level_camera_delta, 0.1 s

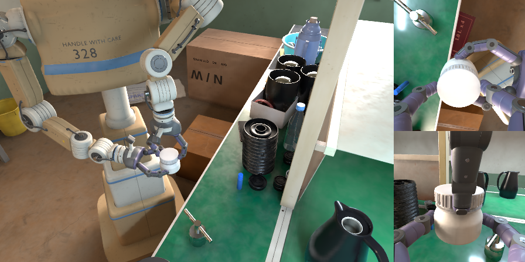R -107 651 629, 97 5 -22, -22 0 -97, 57, tips 0 -39 146, 0 35 145. L -101 609 628, 0 100 0, -98 0 19, 53, tips 0 34 146, 0 -35 146. Camera 861, -1 63 77, 100 2 0

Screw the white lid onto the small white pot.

R500500501500496500485t500532490i500460487 L500500500500504500486t500493498i500512497
